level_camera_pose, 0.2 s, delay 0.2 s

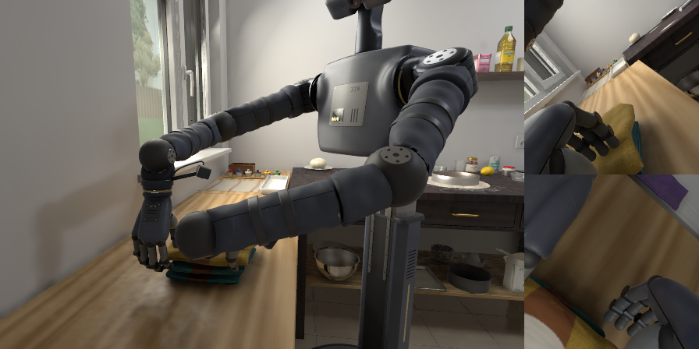R -204 289 623, 7 87 49, -11 49 -86, 41, tips 15 19 124, 21 74 125, 4 75 125, -13 75 122, -28 77 109. L -55 285 608, 7 87 49, -11 49 -86, 41, tips 15 -19 124, 21 -75 126, 4 -75 125, -12 -75 121, -28 -77 109. Base. Camera 1206, 0 17 99, 100 0 0
R449572406507587549489549414041t500500500i500500500m500500500r500500500l500500500 L486571402507587549489549414041t500500500i500500500m500500500r500500500l500500500 B500500500

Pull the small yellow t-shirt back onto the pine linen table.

R449566404506590544489544411040r500499500l500499500 L486567399506589545488546412041l500500501
